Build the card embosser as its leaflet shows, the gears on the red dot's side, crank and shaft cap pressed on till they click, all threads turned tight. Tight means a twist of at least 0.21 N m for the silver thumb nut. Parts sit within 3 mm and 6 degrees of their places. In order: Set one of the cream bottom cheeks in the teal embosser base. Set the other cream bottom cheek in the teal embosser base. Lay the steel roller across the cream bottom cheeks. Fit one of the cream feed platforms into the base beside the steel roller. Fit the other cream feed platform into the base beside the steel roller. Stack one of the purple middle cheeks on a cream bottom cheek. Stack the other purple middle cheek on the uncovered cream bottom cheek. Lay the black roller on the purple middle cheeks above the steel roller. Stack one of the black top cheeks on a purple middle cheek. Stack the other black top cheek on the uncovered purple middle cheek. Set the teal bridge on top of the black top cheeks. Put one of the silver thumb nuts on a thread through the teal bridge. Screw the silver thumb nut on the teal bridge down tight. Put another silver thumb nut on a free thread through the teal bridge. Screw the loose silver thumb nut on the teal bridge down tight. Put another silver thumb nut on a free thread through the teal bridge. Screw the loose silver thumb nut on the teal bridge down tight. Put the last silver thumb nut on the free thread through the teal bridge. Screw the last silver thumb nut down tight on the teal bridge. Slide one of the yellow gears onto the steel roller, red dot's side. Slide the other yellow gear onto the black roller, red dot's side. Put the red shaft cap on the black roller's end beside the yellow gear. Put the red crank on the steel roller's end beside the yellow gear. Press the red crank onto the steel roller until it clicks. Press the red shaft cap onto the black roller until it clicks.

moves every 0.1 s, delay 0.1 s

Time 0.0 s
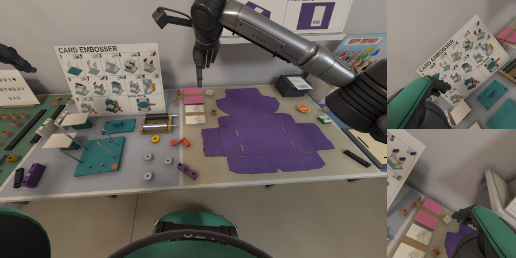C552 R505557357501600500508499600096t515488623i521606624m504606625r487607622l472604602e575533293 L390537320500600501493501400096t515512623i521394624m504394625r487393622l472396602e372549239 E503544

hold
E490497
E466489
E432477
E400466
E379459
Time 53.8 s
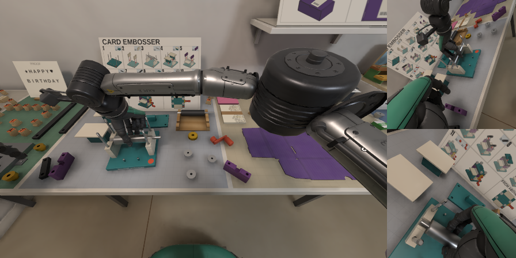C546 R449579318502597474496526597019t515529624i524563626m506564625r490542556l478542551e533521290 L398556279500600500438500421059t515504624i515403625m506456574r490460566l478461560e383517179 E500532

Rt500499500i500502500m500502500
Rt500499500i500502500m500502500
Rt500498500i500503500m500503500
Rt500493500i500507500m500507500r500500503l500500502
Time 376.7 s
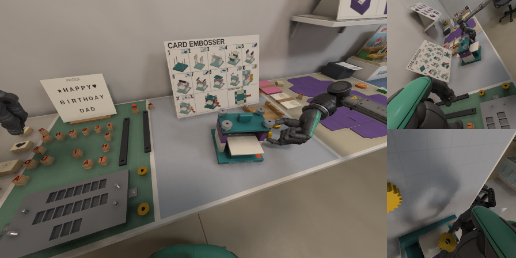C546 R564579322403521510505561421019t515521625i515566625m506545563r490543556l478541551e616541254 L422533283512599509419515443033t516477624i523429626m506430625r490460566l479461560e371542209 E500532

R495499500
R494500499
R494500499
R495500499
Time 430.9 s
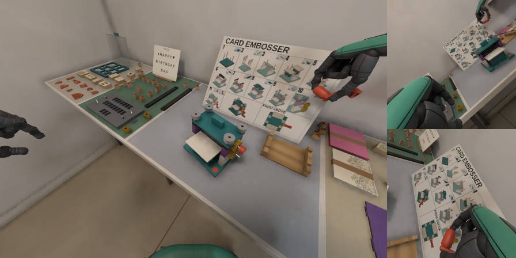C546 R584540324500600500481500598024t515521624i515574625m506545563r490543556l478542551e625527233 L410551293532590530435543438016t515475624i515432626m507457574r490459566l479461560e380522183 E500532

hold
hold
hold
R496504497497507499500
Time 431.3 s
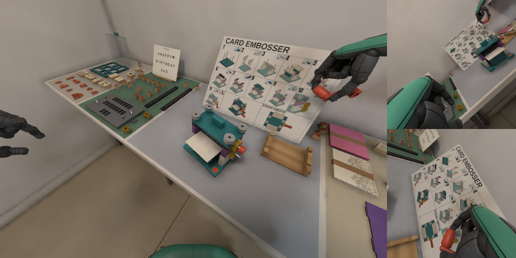C546 R584540324500600500481500598024t515521624i515574625m506545563r490543556l478542551e625527233 L410551293532590530435543438016t515475624i515432626m507457574r490459566l479461560e380522183 E500532

R493509494494514499500
R490512492492518498500
R490512492492518498500t502510498i501489498
R490512492492518498500t502509499i501490498
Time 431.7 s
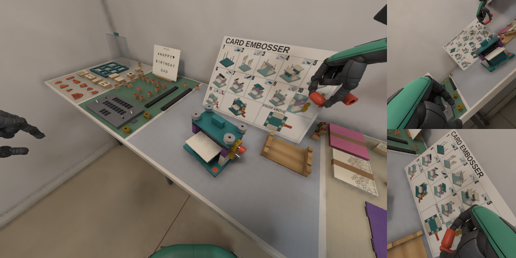C546 R581543321501600492501508600024t515521624i515574625m506545563r490543556l478542551e624527236 L410551293532590530435543438016t515475624i515432626m507457574r490459566l479461560e380522183 E500532

R491512493492518498500t502511498i502488498
R490512493492518497500t500508499i501491499
R490512492492518497500t500509498i501491498
R491512492492519498500t500508499
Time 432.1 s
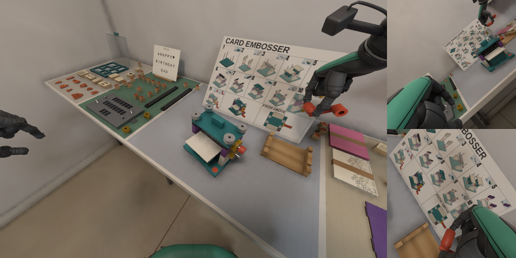C546 R576548318500598481527519595024t516520625i515573625m506545563r490543556l478542551e622528243 L410551293532590530435543438016t515475624i515432626m507457574r490459566l479461560e379522183 E500532

R491512492492519498500
R491512493492518498500i501492499
R491512493492518497500e492498517
R490512492492518497500e493491514
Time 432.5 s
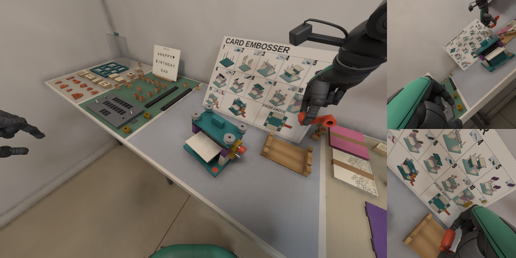C546 R573554314496595470551528581024t515520625i515573625m506545563r490543556l478542551e619530251 L410551293532590530435543438016t515475624i515432626m507457574r490459566l479461560e380522183 E500532

R490511492493518497500e494484511
R491512492493518498500e494478508
R492512492493519498500t500509498i502490498e493478508
R492512492493519498500e492481509
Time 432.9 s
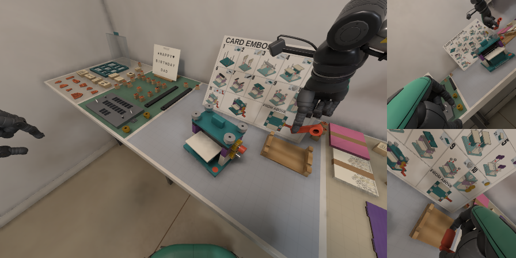C546 R568559311490592462571533562024t516520625i515573625m506545563r490543556l478542551e616524256 L410551293532590530435543438016t515475624i515432626m507457574r490459566l479461560e380522183 E500532

R492513492492518497500t499508499i501491499e491485511
R492512492492518497500e492488510
R491512492493518498500t500509499e492489509
R491512491493518498500i501492498e492488509
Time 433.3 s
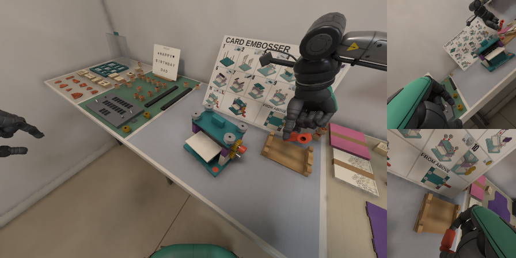C546 R565563307483588456586535537024t514520625i515573626m506545563r490543556l478542551e613517259 L410550293532590530435543438016t515475624i515432626m507457574r490459566l479461560e380522183 E500532

R492512491493518498500e491487509
R492512491492519498500e490486508 Le500497500
R491512492493519498500e490486507
R491513492493518497500t502509498i501491498e491490507
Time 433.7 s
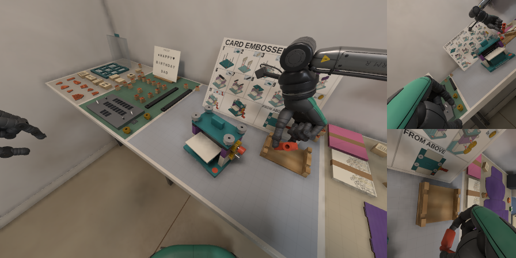C546 R561569304474585453593535513024t514520625i515573625m506545563r490543556l478542551e609513263 L410551294531590530435544438016t515475624i515432626m507457574r490459566l479461560e379522183 E500532

R491511492493518497500i501492499e492496508
R492512491492518498500e495503507
R492512491493518498500t500508499e496504506
R492512491493518498500i500491498
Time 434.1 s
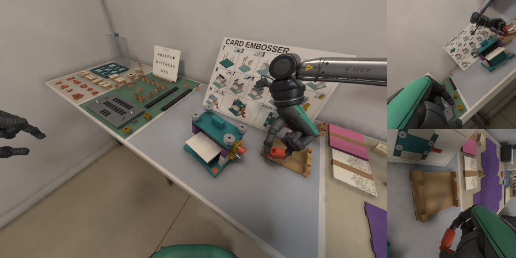C546 R557574300464580453593531481024t516521624i516574625m506545563r490543556l478542551e606510266 L410551293532590530435543438016t515475624i515432626m507457574r490459566l479461560e380522183 E500532

R491511491493519498500
R491512491492519498500
R490511491492518498500
R490511491492518498500
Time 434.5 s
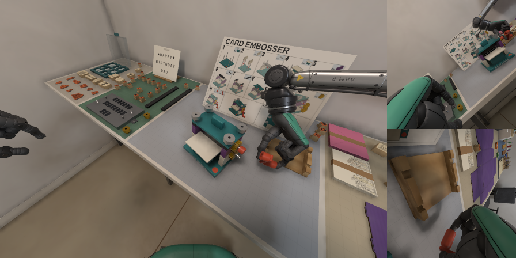C546 R553579297454577456585524454024t515520624i515573625m506545563r490543556l478542551e605513268 L410551293532590530435543438016t515475624i515432626m507457574r490459566l479461560e380522183 E500532

R490511491493518498500
R490511491493518498500
R490511491493518498500
R490511491492518498500
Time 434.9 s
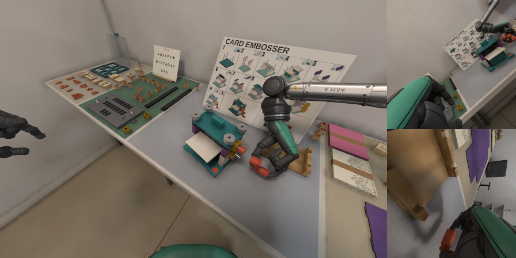C546 R548584293445574461571516431024t515520624i515573625m506545563r490543556l478542551e606516269 L410551293532590530435543438016t515475624i515432626m507457574r490459566l479461560e380522183 E500532

R491509492493516498500
R494505495496510499500
hold
hold
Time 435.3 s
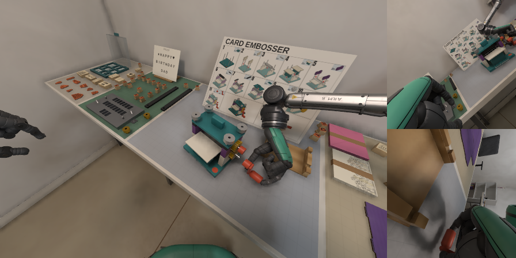C546 R544587291440573466557508418024t515520624i515573625m506545563r490543556l478542551e607519268 L410551293532590530435543438016t515475624i515432626m507457574r490459566l479461560e380522183 E500532

hold
R500500501500499501500
R499500503
R497500504501499501500
R497500505
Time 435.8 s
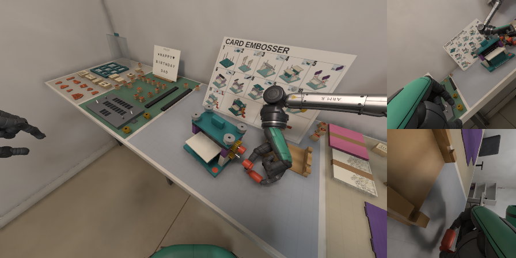C546 R544587291440572466557509418024t515520624i515573625m506545563r490543556l478542551e606519269 L410551293532590530435543438016t515475624i515432626m507457574r490459566l479461560e380522183 E500532

R497500505501499501500
R497500504501499501500
R497500504
R497500503
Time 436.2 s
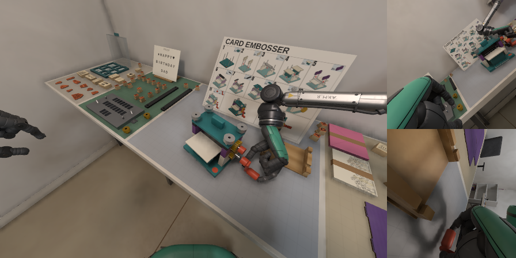C546 R543587293439572466558511419024t515520624i515573625m506545563r490543556l478542551e605519270 L410551293532590530435543438016t515475624i515432626m507457574r490459566l479461560e380522183 E500532

R497499503
R498499503
R498500503
R496500503
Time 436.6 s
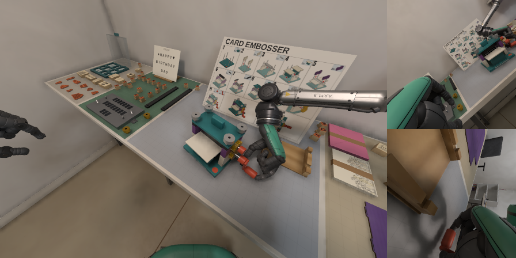C546 R542587295439572466558511419024t515520624i515573625m506545563r490543556l478542551e604519271 L410551293532590530435543438016t515475624i515432626m507457574r490459566l479461560e380522183 E500532

R495499504
R496499504
R498500503
R499500501t499508499
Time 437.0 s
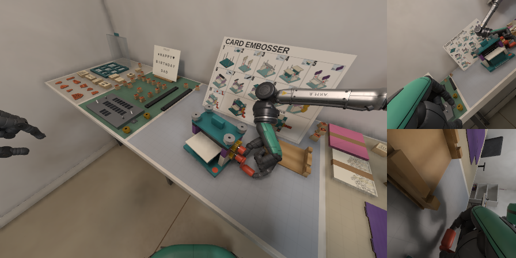C546 R540587296439572466558511419024t515520624i515573625m506545563r490543556l478542551e602519273 L410551293532590530435543438016t515475624i515432626m507457574r490459566l479461560e380522183 E500532

hold
hold
R499500499
R498500498
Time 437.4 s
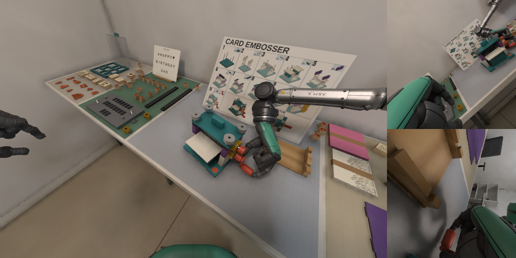C546 R540587297439572466558511419024t515520625i515573625m506545563r490543556l478542551e602520273 L410551293532590530435543438016t515475624i515432626m507457574r490459566l479461560e380522183 E500532

R497500497
R496501497
R496501497
R496501497t499510498i502489499
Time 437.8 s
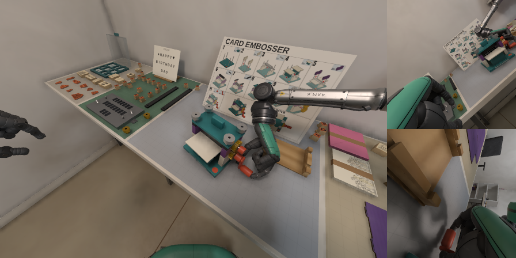C546 R539588296439572466558511419024t515520625i515573625m506545563r490543556l478542551e602520273 L410551293532590530435543438016t515475624i515432626m507457574r490459566l479461560e380522183 E500532

R497500497t499508498i502491499
Rt499509498
Rt499511498i502488498
Rt499513498i502486497
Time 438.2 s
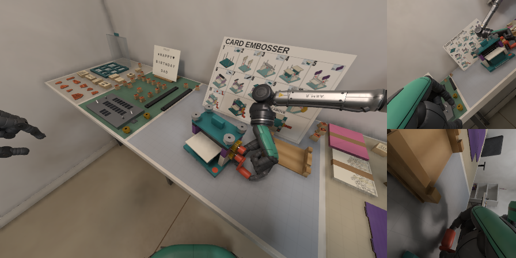C546 R538588295439572466558511419024t515521624i515574625m506545563r490543556l478542551e602520273 L410551293532590530435543438016t515475624i515432626m507457574r490459566l479461560e380522183 E500532

Rt499514497i502484496
Rt499507499i500492499
Rt500500499i500501500
Rt500499500i500502500
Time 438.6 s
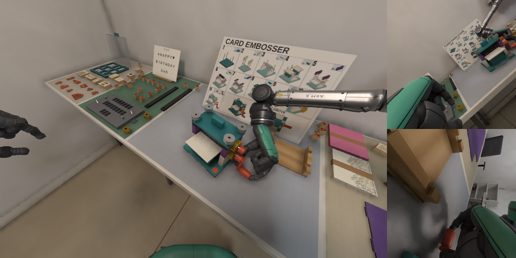C546 R538588295439572466558511419023t515521624i516573625m506545563r490543556l478542551e602520273 L410551293532590530435543438016t515475624i515432626m507457574r490459566l479461560e380522183 E500532

Rt500498500i500502500
R500500500t500498500i500502500
Rt500497500i500502500
Rt500496500i500503500m500500501r500500501l500500501
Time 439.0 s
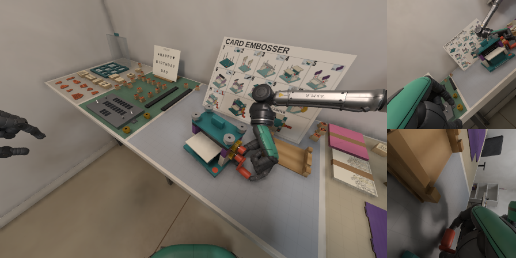C546 R538588295439572466558511419027t515518624i516576625m506545563r490543556l478542551e602520273 L410551293532590530435543438016t515475624i515432626m507457574r490459566l479461560e380522183 E500532

Rm500499505r500498504l501498503
Rm500498507r500499503l501497504
Rt500499500m500498508r500498506l500499504
R504495502m500500506l500500503
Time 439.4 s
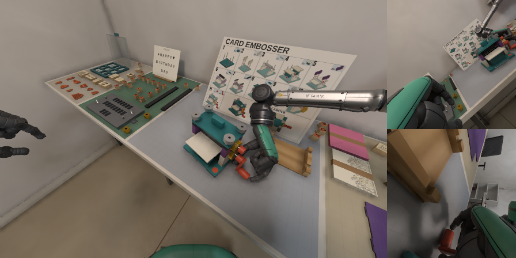C546 R538588295439572466558511419031t515515624i516579625m506544567r490541559l478540554e602520273 L410551293532590530435543438016t515475624i515432626m507457574r490459566l479461560e380522183 E500532

R512486506m500500504r500500504l500500503
R517479510r500500502
R518478510m500500501r500500502
R513483508m500500501r500500502l501500501
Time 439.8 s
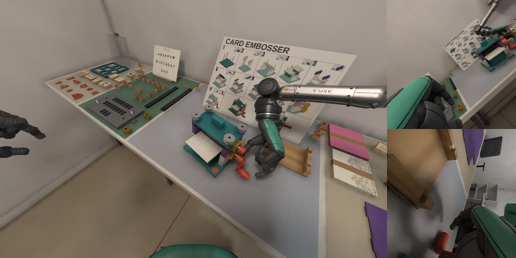C546 R541584296439572466558511419031t515515624i516579625m506543573r490541564l478540557e603519272 L410551293532590530435543438016t515475624i515432626m507457574r490459566l479461560e380522183 E500532

R507492504r500500502l501500501
R502498501
Rl500500501
hold
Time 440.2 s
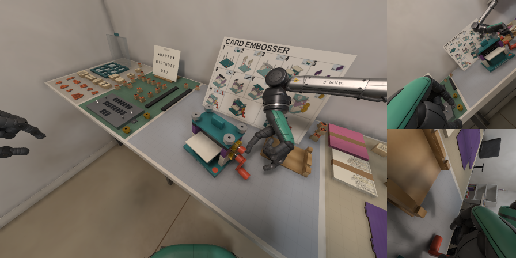C546 R545579299439572466558511419031t515515624i516579625m506543574r490540566l479539559e604517270 L410551293532590530435543438016t515475624i515432626m507457574r490459566l479461560e380522183 E500532

Rt504502501i499505500m500500501
Rt529517499i501519498m500499515r500499505l500500501
Rt550539486i505542489m498529545r499507532l500500516
Rt549560468i508552478m497581544r494548553l493522540
Rt520568455i509540478m499602514r494593534l481564537
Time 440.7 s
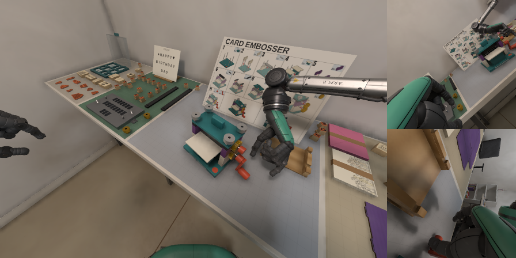C546 R545579299439572466558511419028t555538619i518609620m505554608r489540587l479538569e604517270 L410551293532590530435543438016t515475624i515432626m507457574r490459566l479461560e380522183 E500532

Rt489556461i507521485m501578487r494592502l479577512
Rt488530477i504509492m501534482l487558488
Rt494508495i500501500m500507494l497523487
Rt501492506i494478517m499479512r500495503
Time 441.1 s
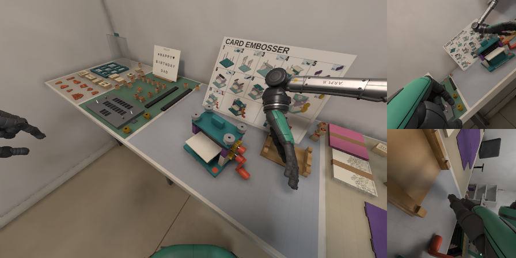C546 R545579299439572466558511419028t561602575i526641600m504648608r483638604l459616592e604517270 L410551293532590530435543438016t515475624i515432626m507457574r490459566l479461560e380522183 E500532

Rt493478514i491445528m499432515r502457517l502484510
Rt480466512i492420521m501404482r505413499l511441510
Rt466459501i497431507m503423455r507414462l517424480
Rt467459495m502464454r506447451l515442462
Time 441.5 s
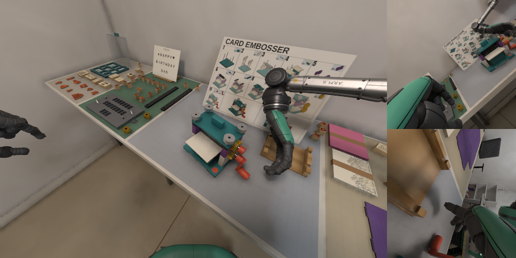C546 R545579299439572466558511419000t556589586i516576629m505561611r486571615l466578604e604517270 L410551293532590530435543438016t515475624i515432626m507457574r490459566l479461560e380522183 E500532

Rt468456494i501485497l509479461
Rt470458491i500493498l503498482
Rt473459491i499494498m500500497r500500494l501500493
Rt473458490i498496498r500500495 Lt500501500i500498500
